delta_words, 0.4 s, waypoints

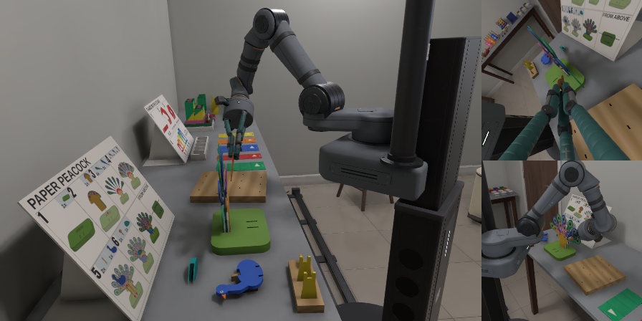R -31 298 949, -9 59 -80, -100 -8 6, 8. Base. Camera 476, -1 32 95, 100 4 0

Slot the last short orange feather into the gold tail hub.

R left 8 down 11 near 23 tipnear 2 tipleft 1 close 2 B500500500
